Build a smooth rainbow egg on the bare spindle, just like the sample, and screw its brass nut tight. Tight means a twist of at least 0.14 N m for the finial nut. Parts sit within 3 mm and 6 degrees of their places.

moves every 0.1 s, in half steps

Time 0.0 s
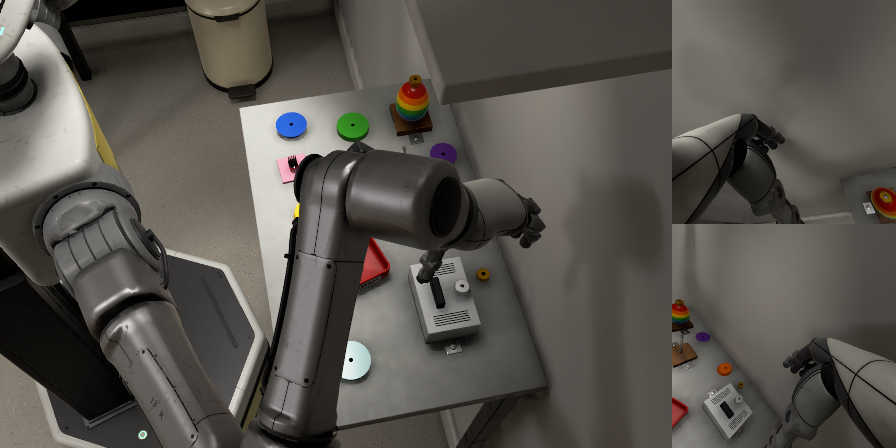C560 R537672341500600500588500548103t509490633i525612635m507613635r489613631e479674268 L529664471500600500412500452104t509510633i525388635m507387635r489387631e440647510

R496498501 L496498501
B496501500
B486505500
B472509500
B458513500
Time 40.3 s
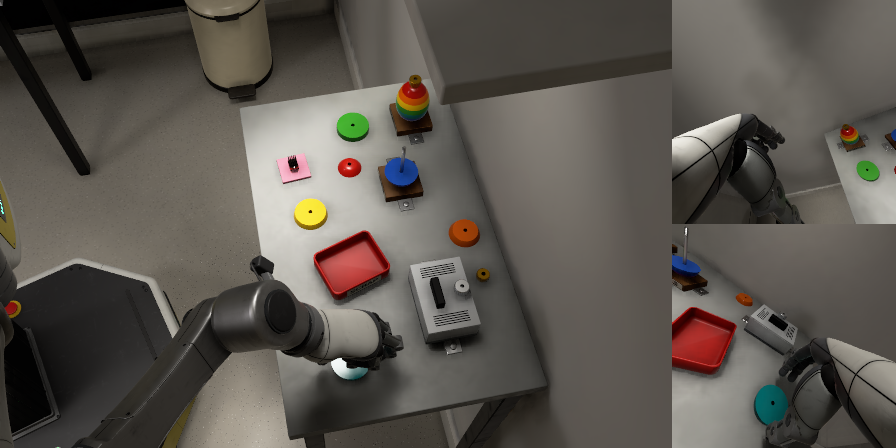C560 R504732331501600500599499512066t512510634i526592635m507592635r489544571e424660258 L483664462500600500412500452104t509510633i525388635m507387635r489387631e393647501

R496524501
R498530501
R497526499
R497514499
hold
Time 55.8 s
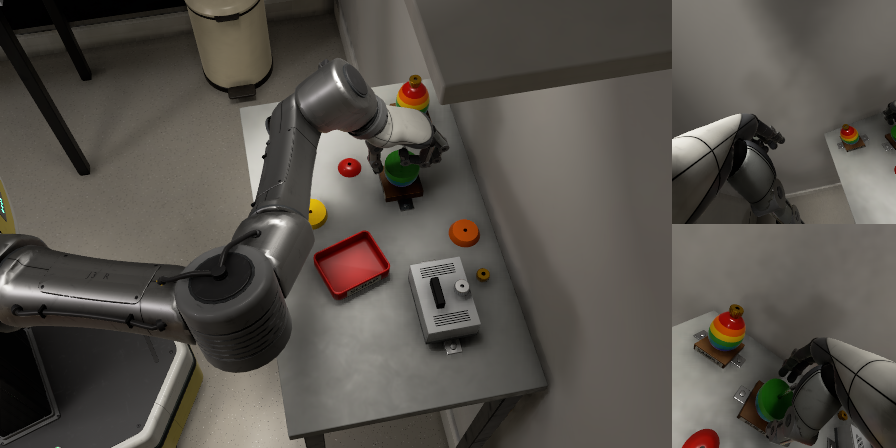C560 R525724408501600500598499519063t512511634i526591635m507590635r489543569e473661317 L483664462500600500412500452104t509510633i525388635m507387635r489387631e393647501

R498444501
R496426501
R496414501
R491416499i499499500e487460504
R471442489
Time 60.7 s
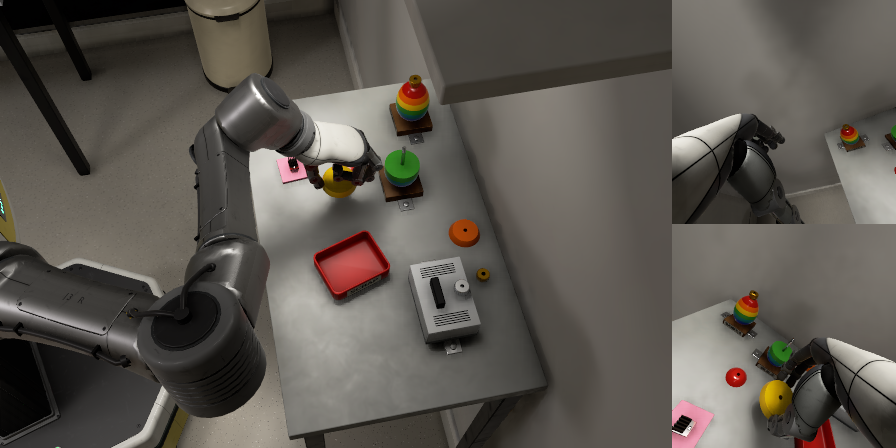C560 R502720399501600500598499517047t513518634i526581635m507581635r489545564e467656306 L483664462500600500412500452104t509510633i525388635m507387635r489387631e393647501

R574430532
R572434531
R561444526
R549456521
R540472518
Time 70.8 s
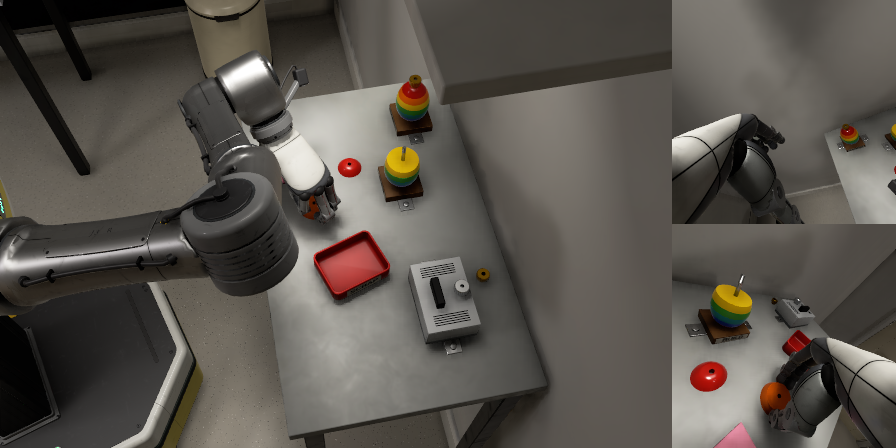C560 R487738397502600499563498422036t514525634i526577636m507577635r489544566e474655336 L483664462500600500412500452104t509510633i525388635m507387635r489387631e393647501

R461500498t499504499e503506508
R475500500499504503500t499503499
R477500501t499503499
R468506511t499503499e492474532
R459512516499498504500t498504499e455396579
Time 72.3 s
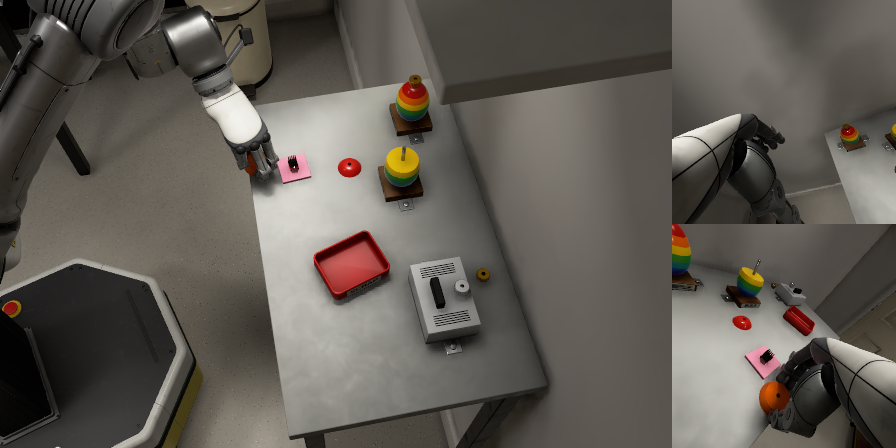C560 R464738421501600498558498418035t514525634i526577635m507576635r489544566e438620387 L483664463500600500412500452104t509510633i525388635m507387635r489387631e394647501

R489500573500480500500t499504499m500498500
R495500565502474499500t499504499
R501500552502472499500t499504500
R505500540503468501500t499504500
R508500529503466501500t499504499
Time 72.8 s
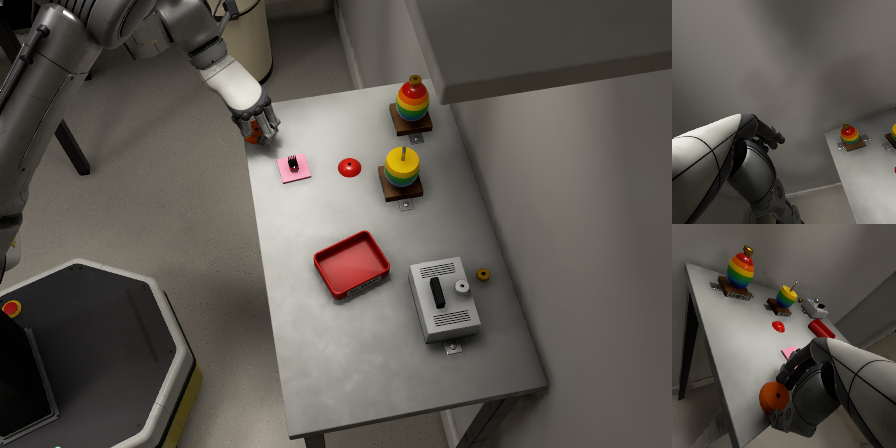C560 R463738437501600498574498433035t514525634i526577635m507576635r489544566e436624393 L482664463500600500412500452104t509510633i525388635m507387635r489387631e393647501

R508500518502464499500t499504499
R506500511502462499500t499504499e502494493
R504500507502462499500t499505499
R503500503502460499500t499505499
R503500501500460500500t499505499
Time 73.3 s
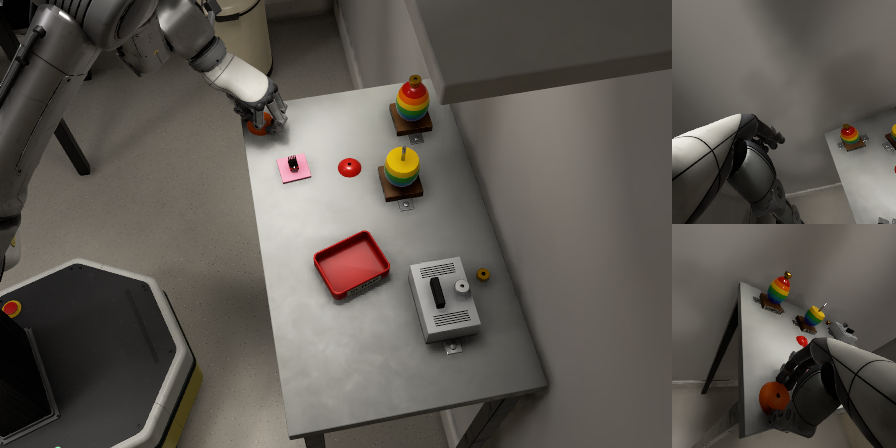C560 R464738440501600499592498461035t514525634i526577635m507576635r489544566e436622391 L482664463500600500412500452104t509510633i525388635m507387635r489387631e393647501

R502500499500460500500t499504499
R504500499502460499500t499504500e539508459
R501500497503460501500t499504500e556518447
R501500497503462501500t499505499e566528440
R499500498500462500500t499505499e566534440
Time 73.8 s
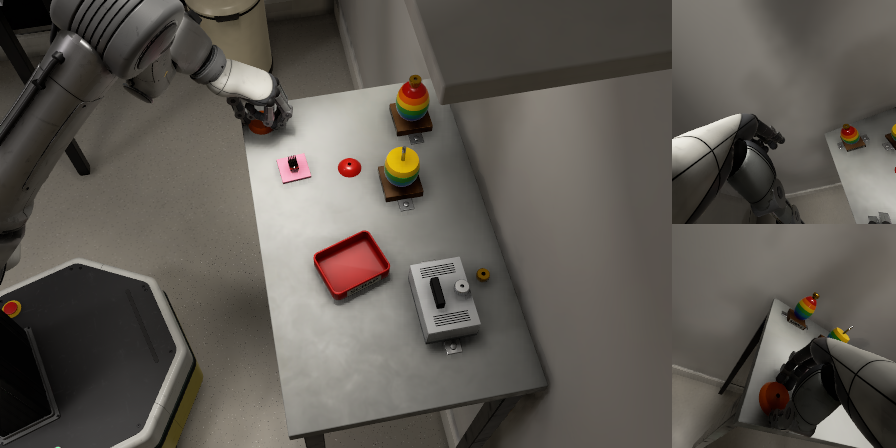C560 R465738441501600500600499495035t514525634i526577635m507576635r489544566e445623380 L482664463500600500412500452104t509510633i525388635m507387635r489387631e393647501

R499500498500460500500t499504499
R499500498503460501500t499504499
R500500500503462501500t499504499e544528449
R498500501500462500500t499504499e548536448
R499500503500462500500t499504499
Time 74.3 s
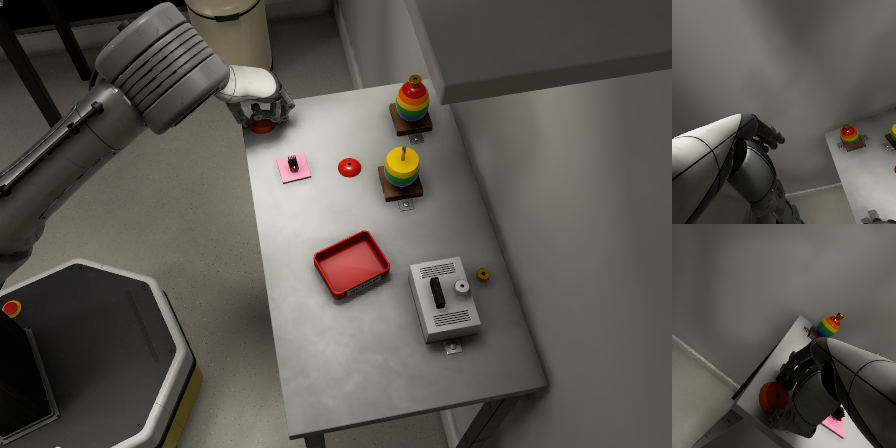C560 R465738441502600500596498529035t514525634i526577635m507576635r489544566e457630367 L482664463500600500412500452104t509510633i525388635m507387635r489387631e393647501

R499500503503462501500t499504499
R495500504503462501500t499504500
R494500506501462502500t499504500e516512471
R492500509500460500500t499504500e513510477
R491500510500462500500t499504499e513512477
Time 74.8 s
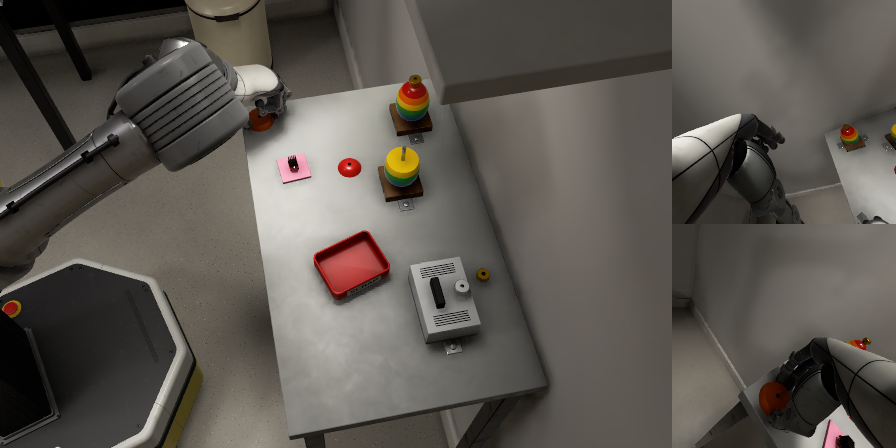C560 R464738443501600500580499560035t514525634i526577635m507576635r489544566e461632359 L482664462500600500412500452104t509510633i525388635m507387635r489387631e393647501

R487500511503462501500t499504499e514516478
R483500512503462501500t498504499
R477500514501464502500t499504499
R472500518500466500500t499504499
R472500518500468500500t499504499
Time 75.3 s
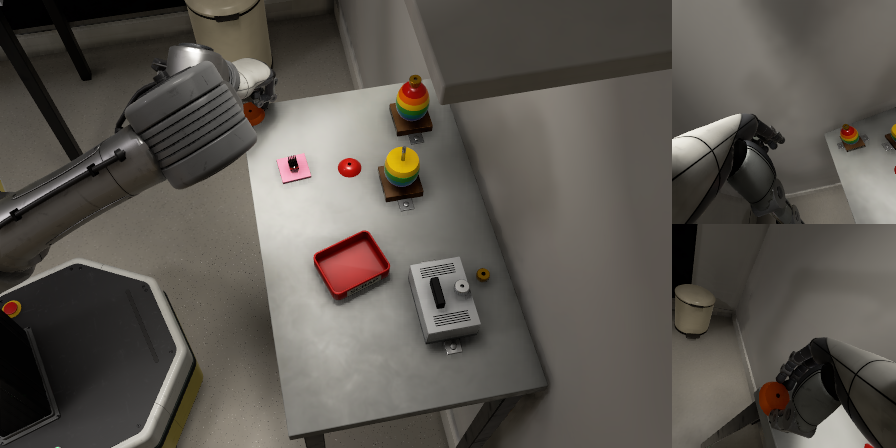C560 R459738446501600501556499583035t514525634i526577635m507576635r489544566e463634355 L483664462500600500412500452104t509510633i525388635m507387635r489387631e393647501

R474500517501472502500t499504499
R479500513501480502500t499504499
Rt499504499
Rt499504500
Rt499504500
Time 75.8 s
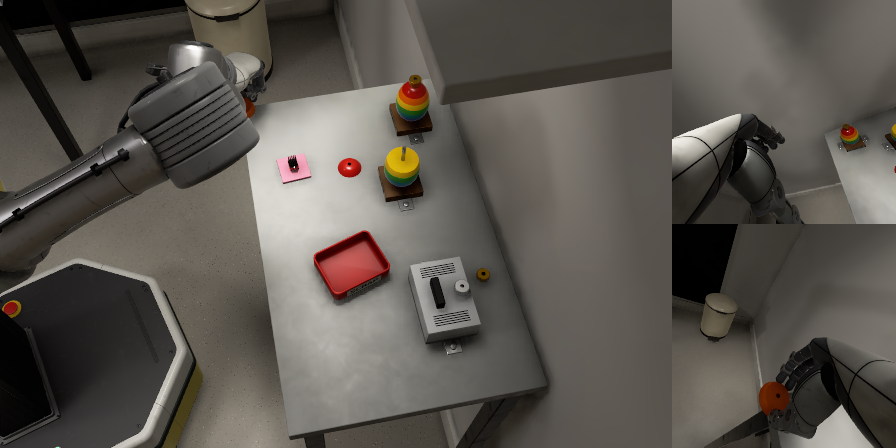C560 R456738449500600501544499590035t514525634i526577635m507576635r489544566e463635356 L483664462500600500412500452104t509510633i525388635m507387635r489387631e393647501

Rt499504500
R499500498t499505499
R505500496t499504499
R507500496t499502500i500499500m500499500
Rt499500500i500499500m500499500
Rt500499500i500501500m500501500
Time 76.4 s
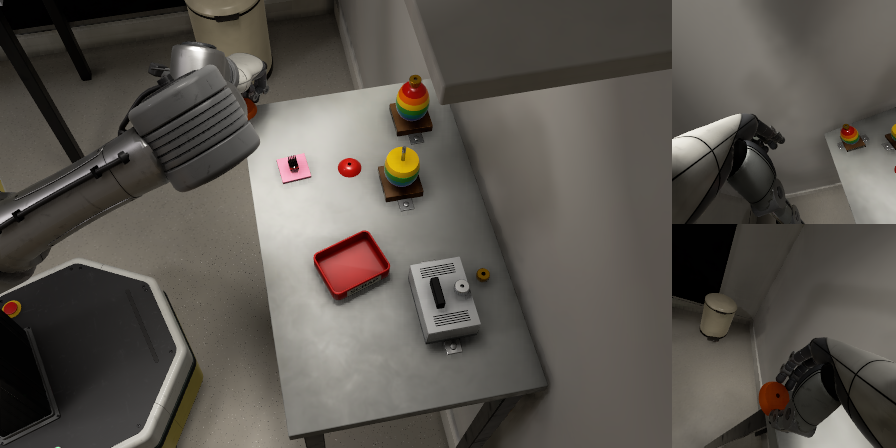C560 R457738449500600501544499590035t514524634i526577635m507576635r489544566e464635355 L483664462500600500412500452104t509510633i525388635m507387635r489387631e393647501

Rt500499500
Rt500499500i500502500m500502500
Rt500499500m500502500
R496502501t499495500i500505500m500505500
R491510503t499492500i500508500m500508500r500499503
R489512504t499492500i499508500m500509500r500499504
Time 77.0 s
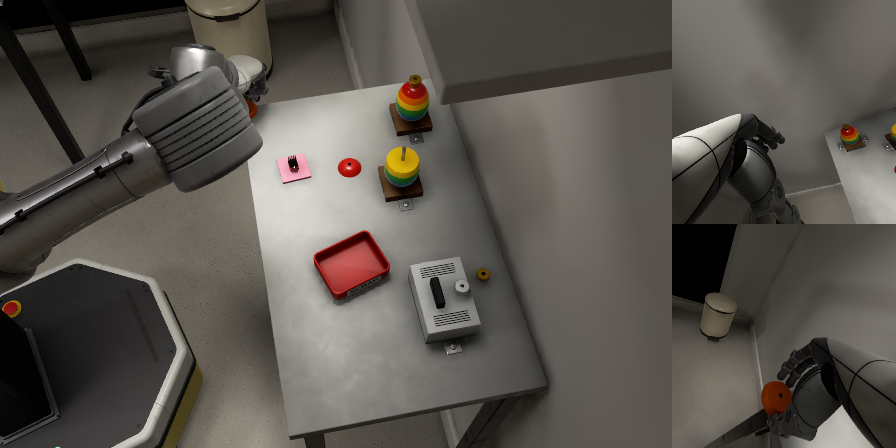C560 R456739449500600501544499590050t513518634i526585635m507583636r489544567e464636355 L483664462500600500412500452104t509510633i525388635m507387635r489387631e393647501

R492508503m500506500r500499504
Ri499501501
Rr500500502
Ri500499500
hold
hold
R499500498
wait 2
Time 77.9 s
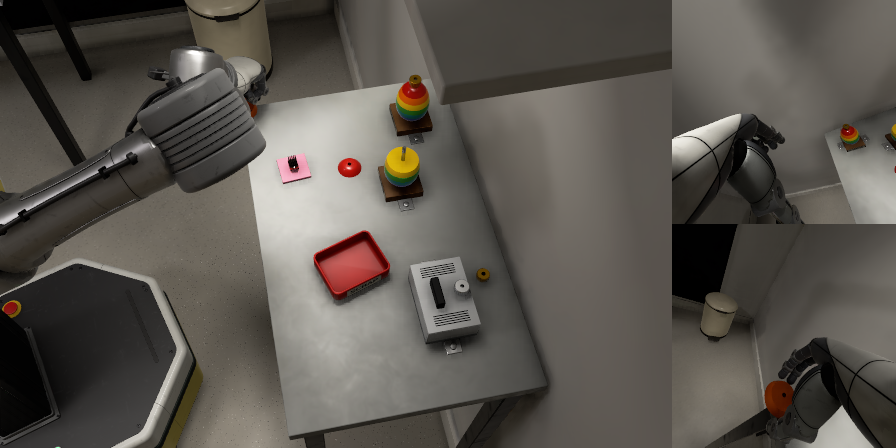C560 R456740449500600501544499590057t513514634i525587635m507588636r489543571e465638356 L483664462500600500412500452104t509510633i525388635m507387635r489387631e393647501

hold
Rt501503500i500497500m500497500
Rt501505500i500495500m500495500
Ri500495500m500495500
Rt501505500i500495500m500495500
Rt500501500i501500500m500499500
Rt500504499i500498500m500498499r500500499
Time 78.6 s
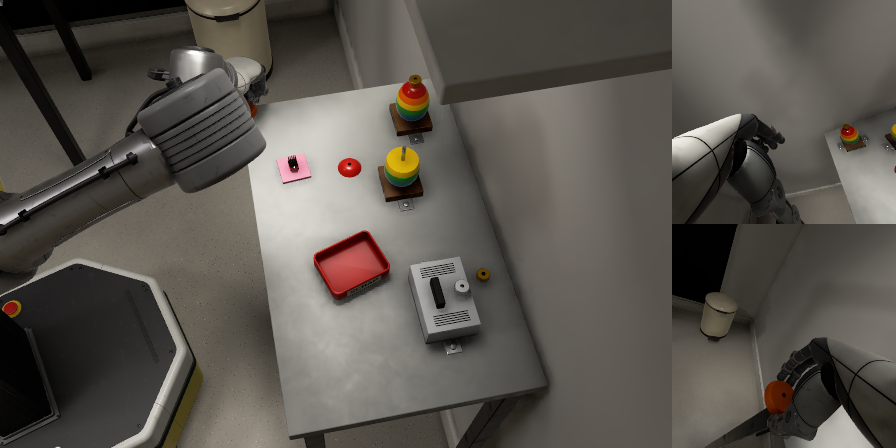C560 R456740449500600501544499590047t513518634i526582635m507582636r489543571e465638356 L483664462500600500412500452104t509510633i525388635m507387635r489387631e393647501

Rt500506499r500500497
Rt500506499i499496499m500497499
Rt500506499r500500497
Rt500505500m500497500r500500497
Rt500505500i500497500r500500497
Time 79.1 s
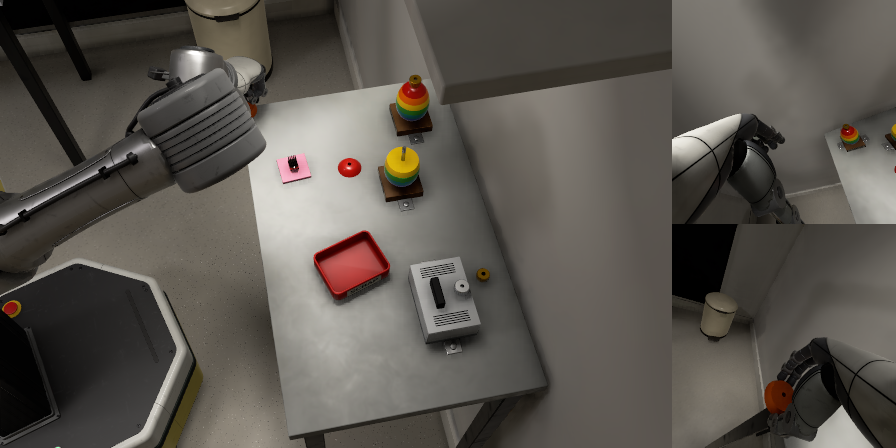C560 R456740449500600501544499590045t513520634i525581635m507581635r489543567e465638356 L483664462500600500412500452104t509510633i525388635m507387635r489387631e393647501

R497492499t500506500r500501497
R499478498e489480498
R508464493t500507499i500496500m500496499e482466489
R526454483500504500500e479460475
R549454469500512500500
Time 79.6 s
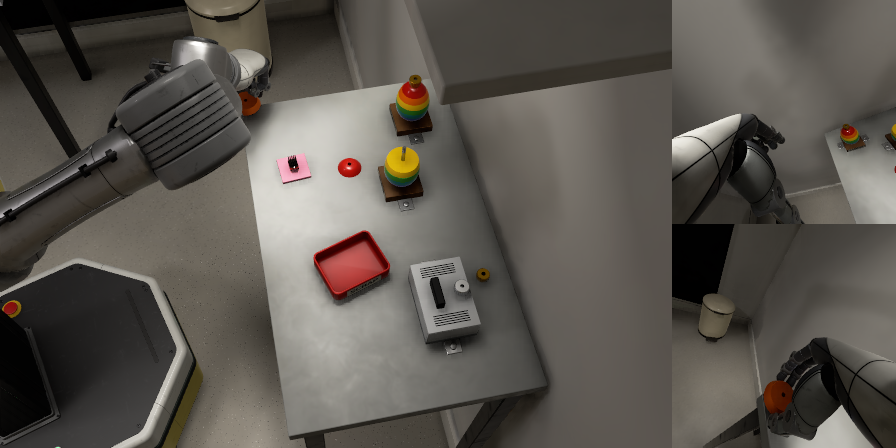C560 R459733447500600501545499589044t514520634i526580636m507581635r489544564e462632353 L482664463500600500412500452104t509510633i525388635m507387635r489387631e393647501

R572458457500524500500e495484447
R586462450499532498500t500507499r500501499e507504434
R591462446499536498500t500507499e506506437
R591462444499536498500t500507499e504508442
R591462444499536498500t500506499e499502452
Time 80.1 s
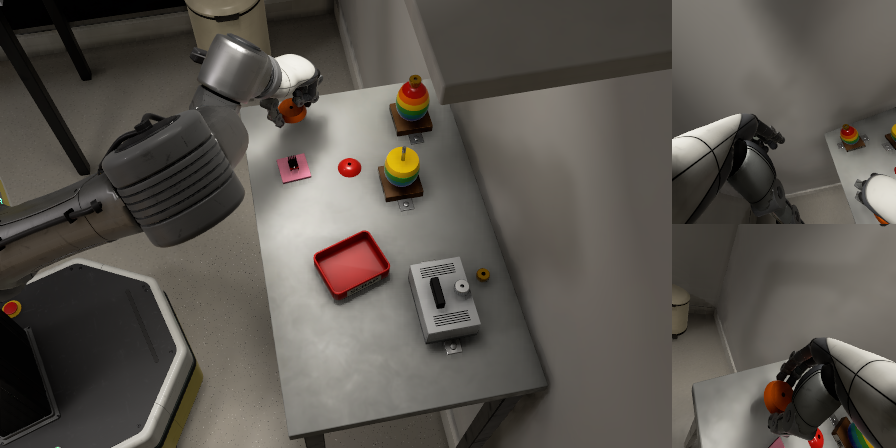C560 R482724434501600502569498573044t514520634i526580636m507580635r489545563e462630337 L483664462500600500412500452104t509510633i525388635m507387635r489387631e393647501

R590462446499536498500t500506499e500506458
R590462446497536499500t500507499e502510463
R591462446498536501500t500507499e499506471
R593462445499538498500t500507499m500497500e495498480
R590460448499536498500t500507499e495494491
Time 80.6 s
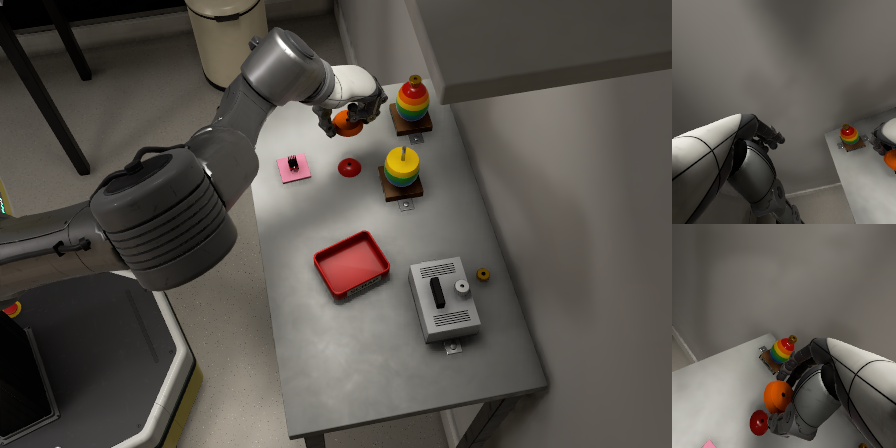C560 R506714420501600501588499547044t514520634i526580636m507580636r489545563e461631326 L483664462500600500412500452104t509510633i525388635m507387635r489387631e393647501

R585462450499534498500t500507499e502504493
R576466455497530499500t500507499e508516491
R563474462497526499500t500507499
R549484471499522498500t500506499
R535498480499516496500t500506499
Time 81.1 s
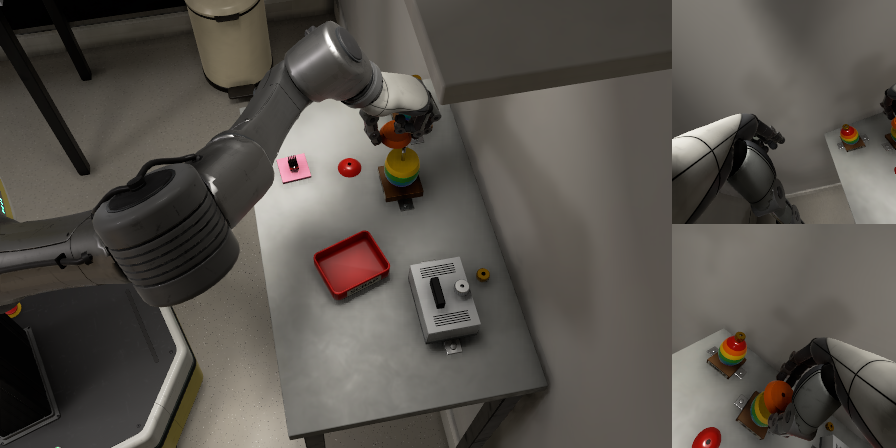C560 R523708410500600501597499526044t514520634i526580636m507580636r489545563e461633323 L483664462500600500412500452104t509510633i525388635m507387635r489387631e393647501

R523510486499512496500t500506499
R511520494499512498500t500507499
R501522497t500507499
R498512501500504500500t500507499
Rt500506499
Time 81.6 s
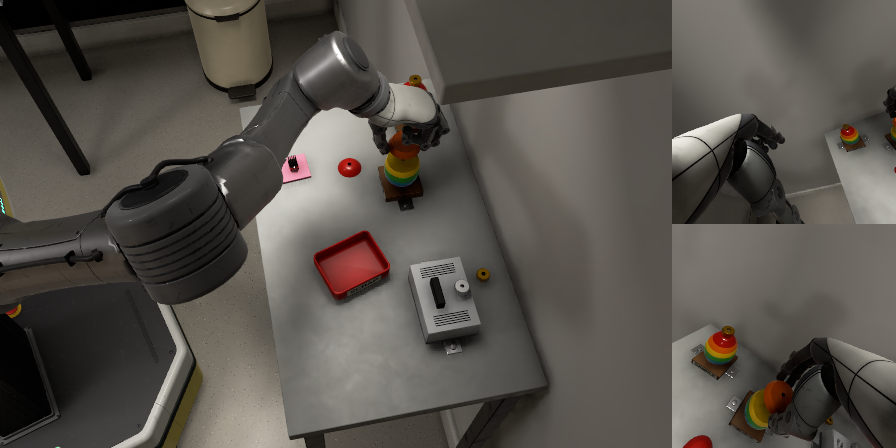C560 R525713409501600501598499519044t514520634i526580636m507580636r489545563e463635325 L483664462500600500412500452104t509510633i525388635m507387635r489387631e393647501

Rt500506499
Rt500506499
Rt500507499
Rt499507499
Rt499506499
Rt499506499
Rt499506499
Rt499507499
Rt499507499
Rt499506499
Rt499506499
R498500501t499506499m500497499
R498504501t499507499
R498506501t499507499
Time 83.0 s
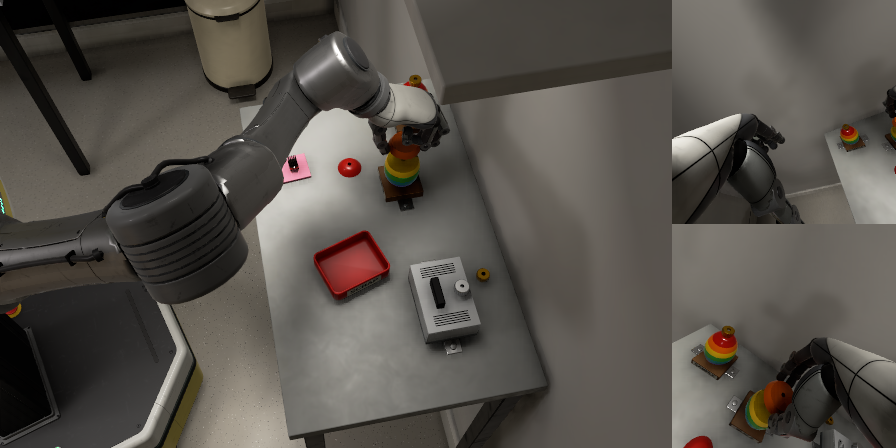C560 R526713409501600501598499519044t514520634i526580636m507580636r489545563e463635325 L483664462500600500412500452104t509510633i525388635m507387635r489387631e393647501

R498506501t499507499
R496506501t499507499
Rt499506499
Rt499507499
Rt499507499
Rt499506499
R498500501t499506499
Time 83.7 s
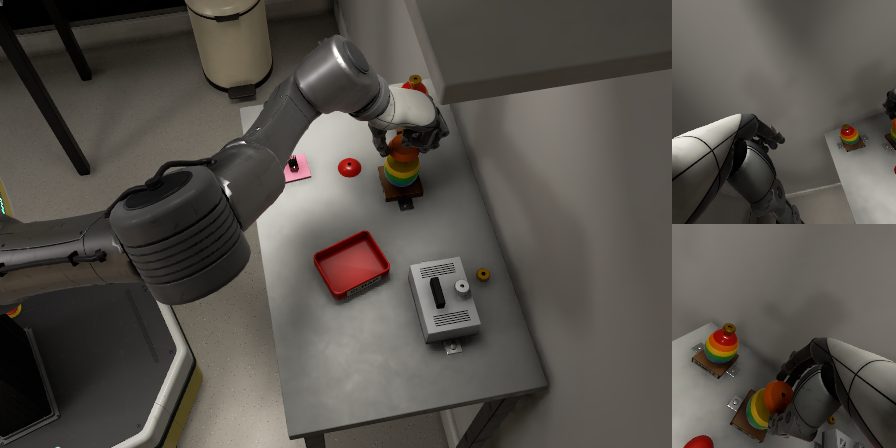C560 R526715409501600501598499519044t514520634i526580636m507580636r489545563e463636325 L483664462500600500412500452104t509510633i525388635m507387635r489387631e393647501

R498512501t499506499
R496524501t499507499e508510512
R496532501t499507499e511512513
R496528501t499505499i499497499m500498499
R496518501t500502500i500499500m500499500
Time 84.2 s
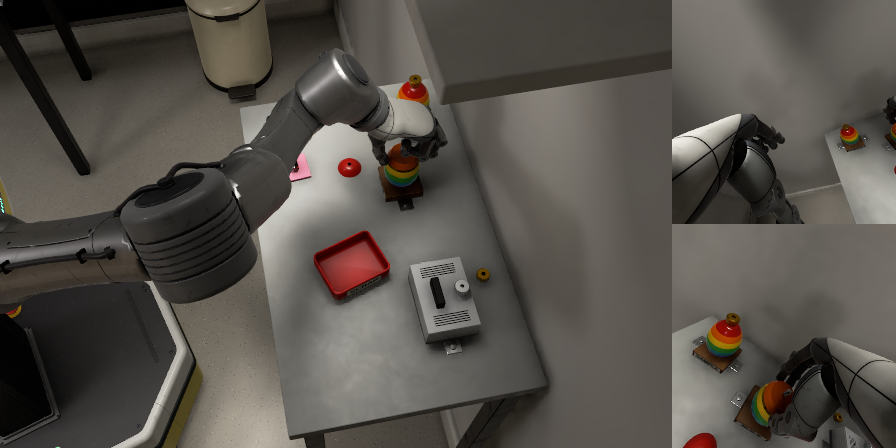C560 R526721409501600501598499519044t514520634i526580636m507580635r489545563e465638326 L483664462500600500412500452104t509510633i525388635m507387635r489387631e393647501

Rt500499500i500501500m500501500
hold
Rt500499500i500501500m500501500
Rt500499500i500501500m500501500
Rt500497500i500503500m500503500
Rt499495500i500507500m500506500r500499502
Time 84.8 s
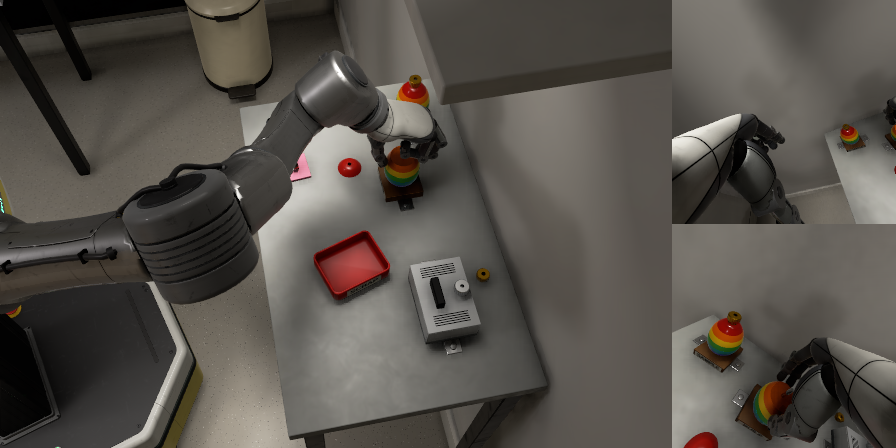C560 R525722409501600501598499519048t513518634i526582636m507582636r489545563e465638326 L483664462500600500412500452104t509510633i525388635m507387635r489387631e393647501

Rt499496500r500499505
Rt500498500i500503500r500499505
R497496499r500499505
R497484499
R496468501
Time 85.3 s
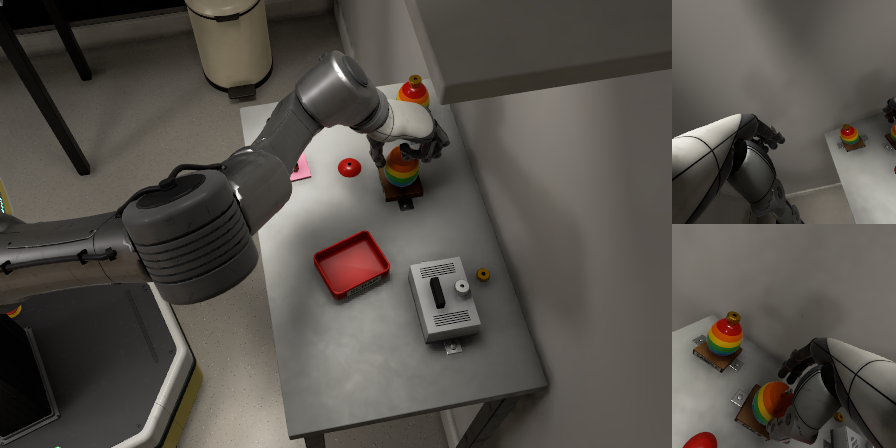C560 R526721409501600501598499519057t513514634i526587636m507588636r489543570e465638326 L483664462500600500412500452104t509510633i525388635m507387635r489387631e393647501

R484450508r500500501
R468440513500496500500t500502500i500498500m500498500
R442446522499484498500t501505501i500495500m500495500e480470496
R417464530498472501500t501505501m500495500e481474494
R410490535498466501500t500502500i499498500m500499500e490488495
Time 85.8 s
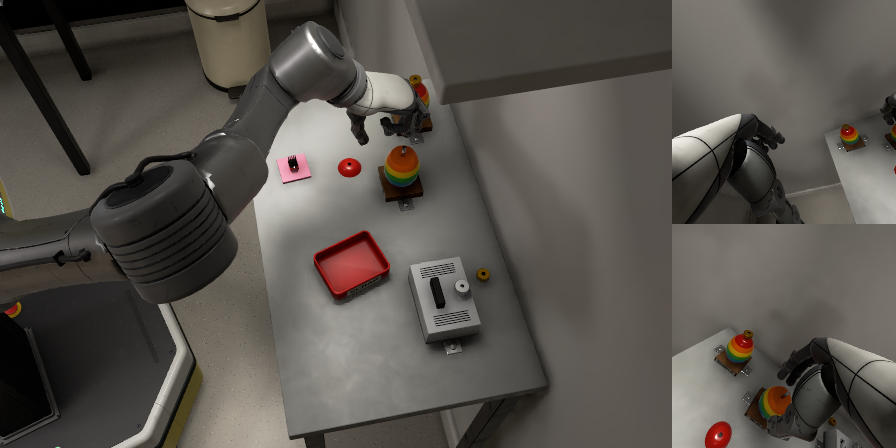C560 R515709413502600501596498529049t513518635i526583636m507584636r489543571e460631323 L483664462500600500412500452104t509510633i525388635m507387635r489387631e393647501

R420518531500466500500t500506499i499496499m500496499r500500498e503504497
R448550522500468500500t500501500i500499500m500499500r500500501
R475574508501468502500r500500501
R492584503501470502500
R497580499501474502500
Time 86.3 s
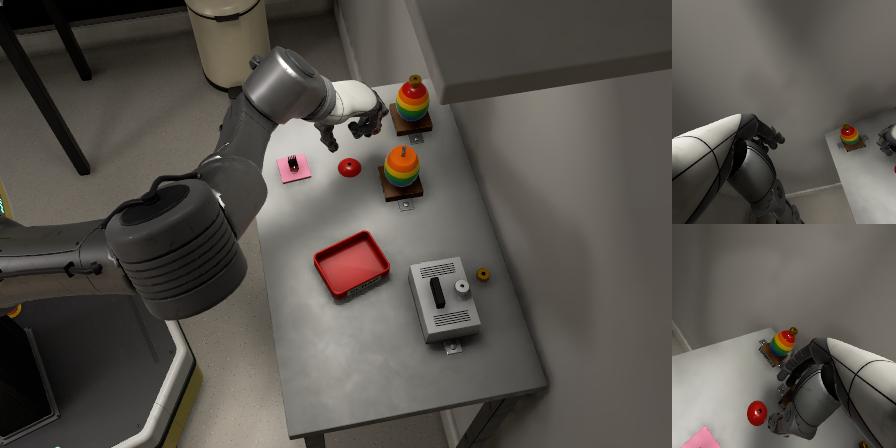C560 R504722418502600501584498555046t513520635i526582636m507582636r489543572e464638321 L483664462500600500412500452104t509510633i525388635m507387635r489387631e393647501

R497562499501480502500
R497544499501486502500e513528502
R497522499502492499500e508514504
Re504506505
hold
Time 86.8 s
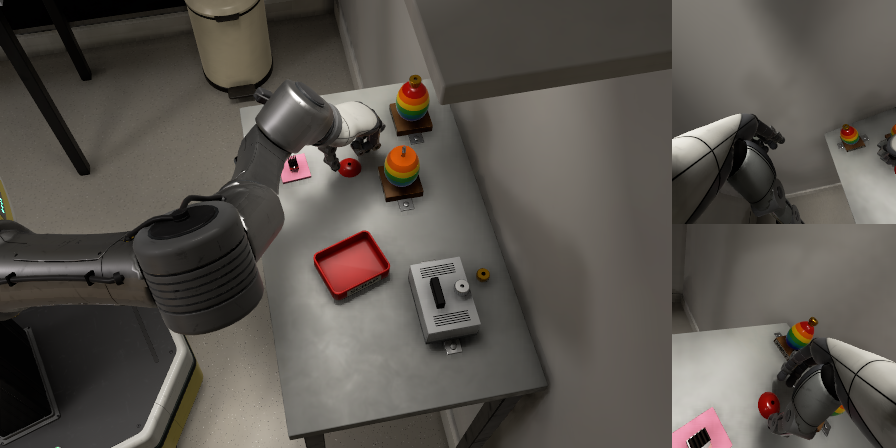C560 R504731417501600501577498564046t513520635i526582636m507582636r489543572e467643320 L483664462500600500412500452104t509510633i525388635m507387635r489387631e393647501

hold
R498512501t501504500i500496500m500496500
R498524501t500505499i500497499m500498499r500500499
R498532501t501506499i500497499m500497499r500500497
R498526501t500501500i500499500m500499500r500500499
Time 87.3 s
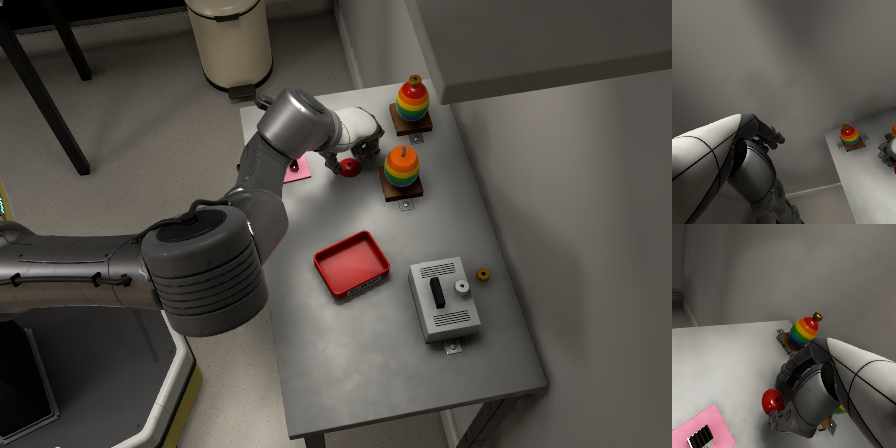C560 R504736417501600501577499563038t514524634i526579635m507579635r489544570e468646321 L483664462500600500412500452104t509510633i525388635m507387635r489387631e393647501

R496516499t500503499i500498500m500498500
Rt500499500i500500501m500500501r500500502
Rt500499500i500499500m500499500
Rt500499500i500499500m500499500
Rt501504501i500495500m500495500
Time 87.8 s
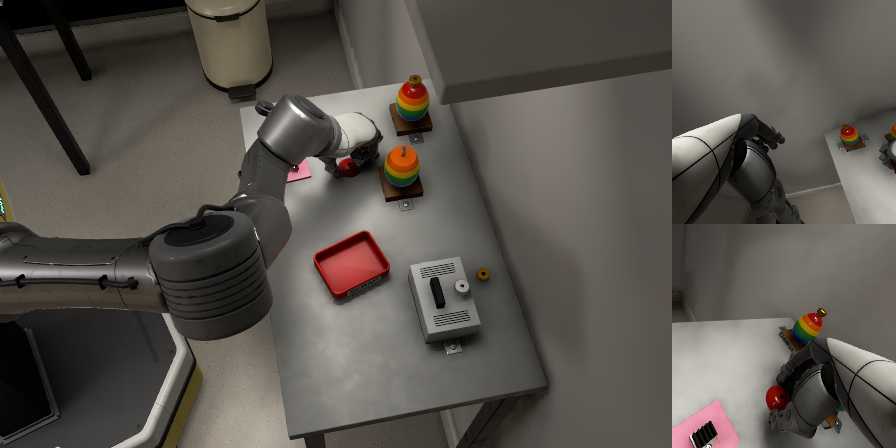C560 R504738417501600501577498563036t514525634i526577635m507577635r489544571e469648321 L483664462500600500412500452104t509510633i525388635m507387635r489387631e393647501

Rt501508500i500492500m500492500
Rt502510500i500490500m500490500
Rt501507500i500494500m500495500
R498498501t500499500i500494500m500500499
Rt500503499i499499499m500496498
Rt500505498i499498499r500500497
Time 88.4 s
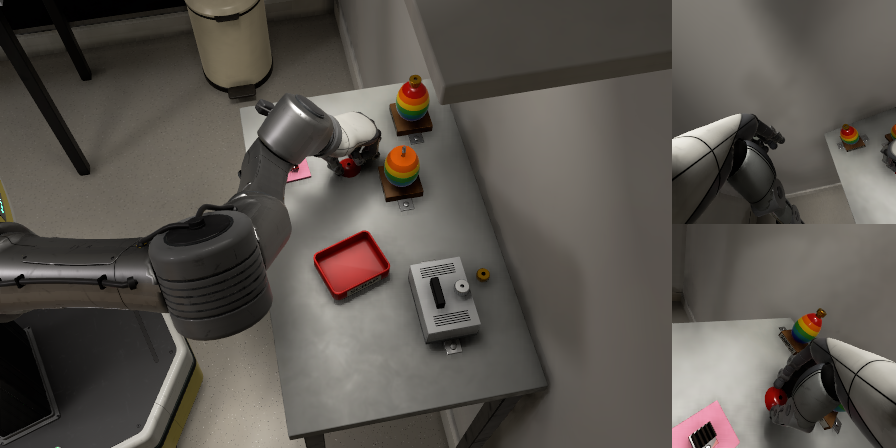C560 R504738417501600501577498563023t515530635i526567636m507571635r489544571e469648321 L483664462500600500412500452104t509510633i525388635m507387635r489387631e393647501

Rt501506498m500496499
Rr500500497
Rt500505499r500500497
Rt500504500r500501497
hold
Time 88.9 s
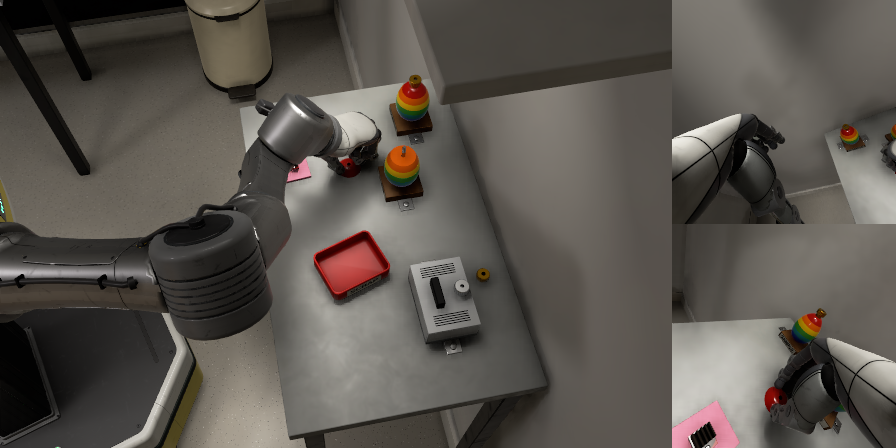C560 R504738417501600501577498563021t515531634i525567635m507571635r489544566e469648321 L483664462500600500412500452104t509510633i525388635m507387635r489387631e393647501

R496500501
R491500511500496500500
R481500525500492500500
R471500539500490500500
R462502549498486501500
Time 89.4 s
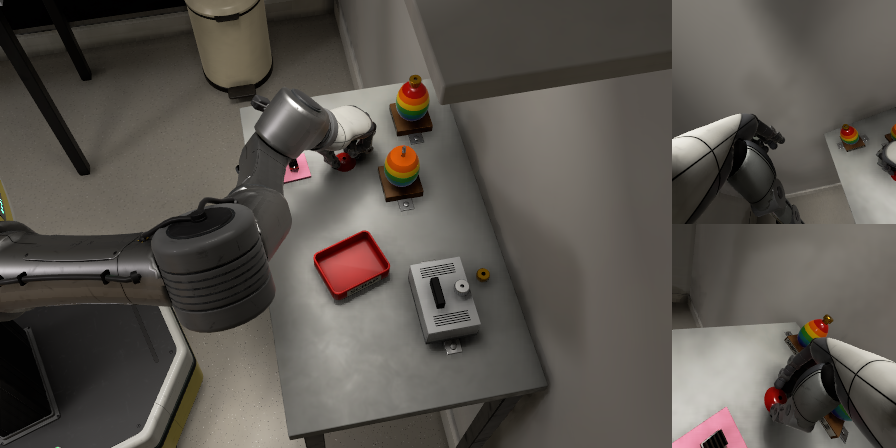C560 R501738422501600501575498567021t515532634i525567635m507570635r489545566e470648324 L483664462500600500412500452104t509510633i525388635m507387635r489387631e393647501

R453502556500484500500e507498551
R445500557500482500500
R438500553500482500500
R433500546500480500500
R429502539500480500500
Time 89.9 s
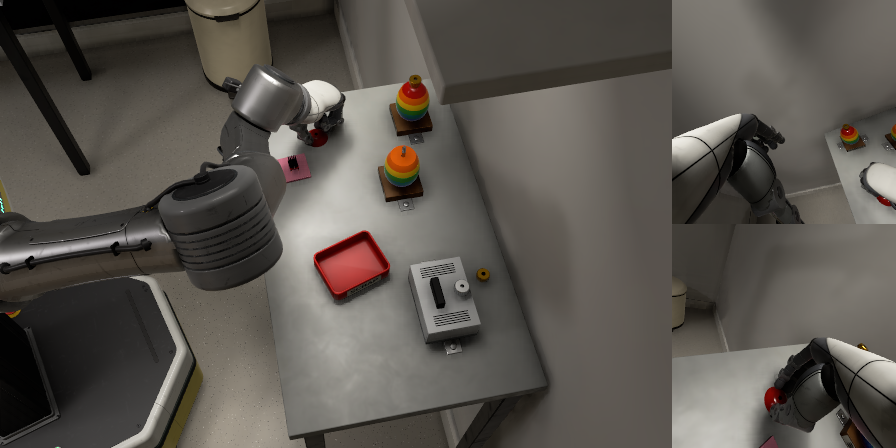C560 R488738435501600501564499577021t515531634i525567635m507570635r489545566e470647334 L483664462500600500412500452104t509510633i525388635m507387635r489387631e393647501

R426502531500482500500t499504499
R424500530500484500500t499504499e502500531
R423500528500484500500t499504499e501498534
R424502530501484502500t499504499e500500538
R429502528501486502500t499504499
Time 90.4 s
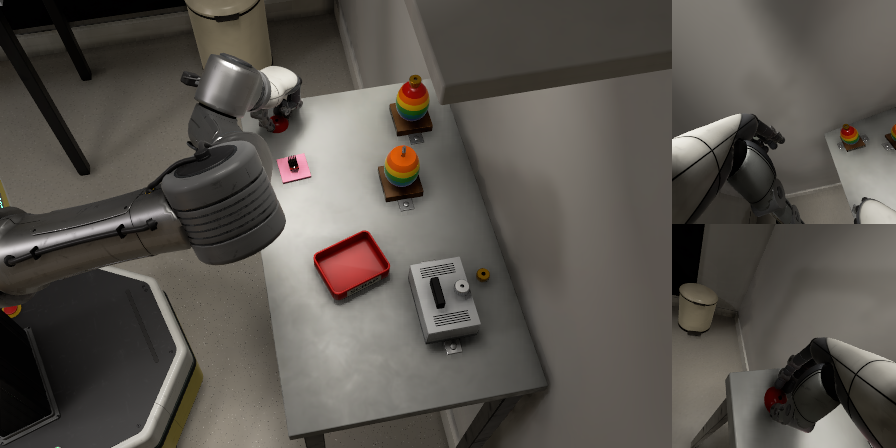C560 R470738442501600501552498585020t515532634i525567635m507570635r489545566e471647341 L483664462500600500412500452104t509510633i525388635m507387635r489387631e393647501

R439502527501488502500t499504499
R451502523500490500500t499504499
R460502520500492500500t499504499
R466500518500494500500t499504499
R472500516t499504499
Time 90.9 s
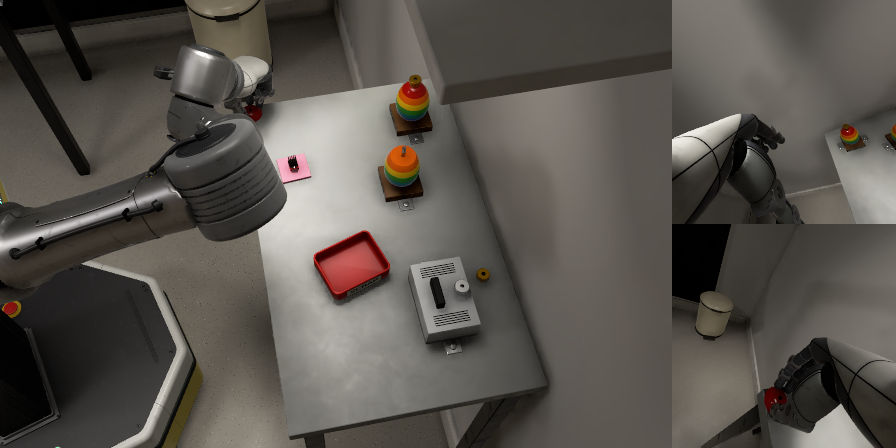C560 R459738448501600501545498589020t515532634i525567635m507570635r489545566e470647348 L483664462500600500412500452104t509510633i525388635m507387635r489387631e393647501

R475502513500496500500t499504499
R484502508t499504499
Rt499504499
Rt499504499
Rt499504499
R498498501t498504499
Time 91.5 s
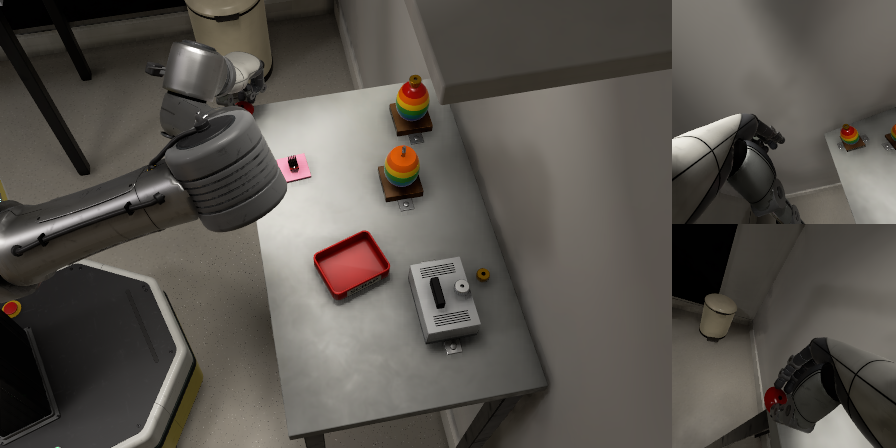C560 R456738450501600502544498590020t515532634i525567635m507570635r489545566e470647350 L483664462500600500412500452104t509510633i525388635m507387635r489387631e393647501

Rt498504499
Rt498504499
R497500499t499503499i500499500
R497498499t499503499
Rt499503500
Rt499503500
Rt499503500i500499500
Rt499503499i500498500m500497500
R498502501t500501500i500499500m500499500
Rt500499500i500501500m500501500
R497504499
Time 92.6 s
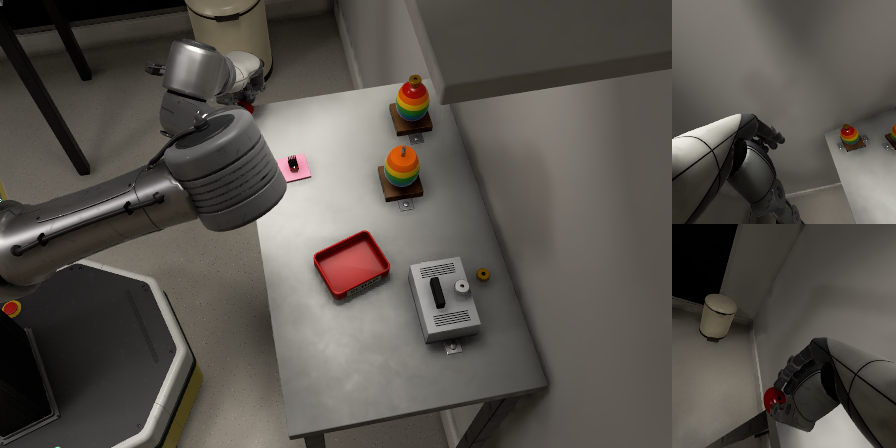C560 R456737450501600502543498590018t516532634i525565635m507569635r489545566e470647350 L483664462500600500412500452104t509510633i525388635m507387635r489387631e393647501

Rt500499500i500502500m500502500
Rt500498500i500502500
R498502501t500498500i500503500m500502500
Rt499494500i500507500m500506500r500500501
Rt498490500i500513500m500509500r500499503
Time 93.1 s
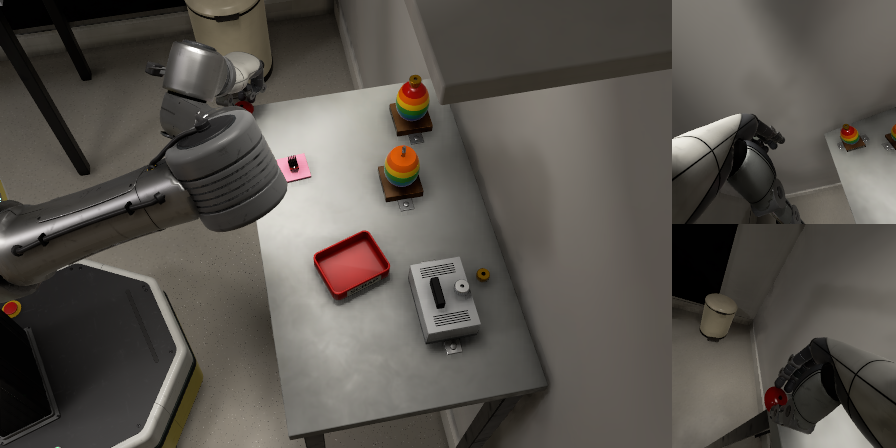C560 R455738450501600501543498590026t515529634i525570635m507572635r489545566e470647350 L483664462500600500412500452104t509510633i525388635m507387635r489387631e393647501

R497504499t498487499i500513500m500510500r500499504
R497512499t499493499i500508500r500499504
R495512497t500498500m500502500
R497506499
Rr500500501
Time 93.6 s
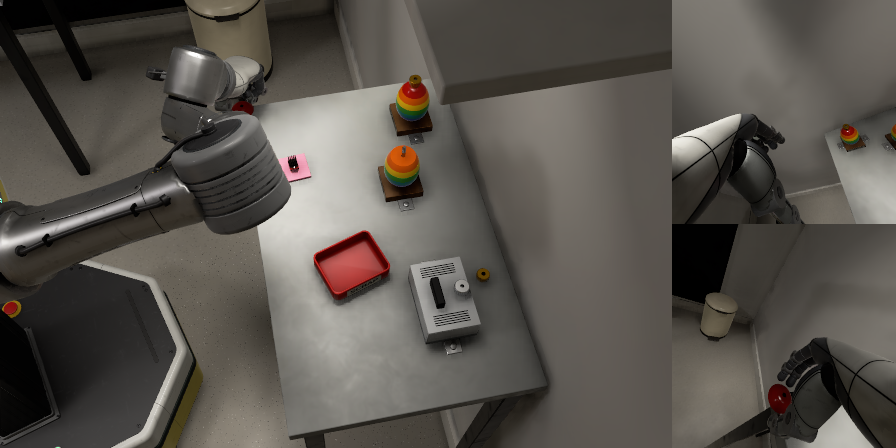C560 R455740449501600501543498590046t513519634i525582635m507582635r489543571e471649351 L483664462500600500412500452104t509510633i525388635m507387635r489387631e393647501

hold
hold
R497500499
hold
hold
R498500501
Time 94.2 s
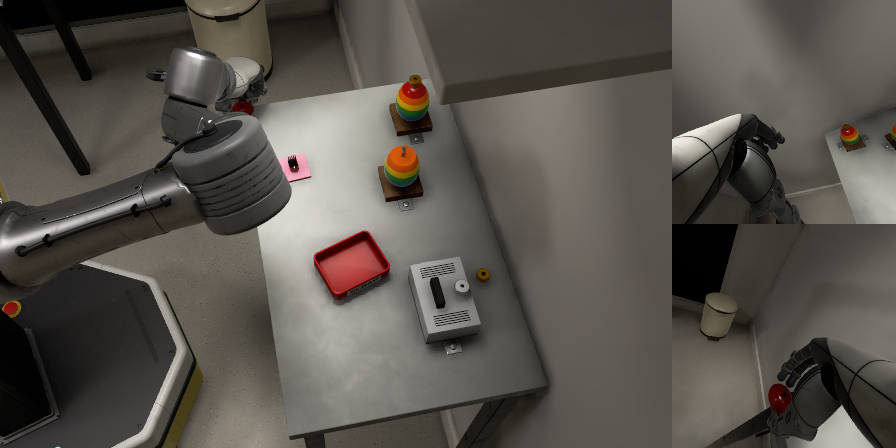C560 R455740449501600501543498590046t513519634i525582635m507581635r489543571e471650351 L483664462500600500412500452104t509510633i525388635m507387635r489387631e393647501

Rt501504500i500497500m500497500
Rt501505500i500495500m500496500
Rt501505500m500496500
Rt501504500i500496500m500496500
Rt500502500i500499500m500499500
Rt500504499i500499500m499499500r500501498
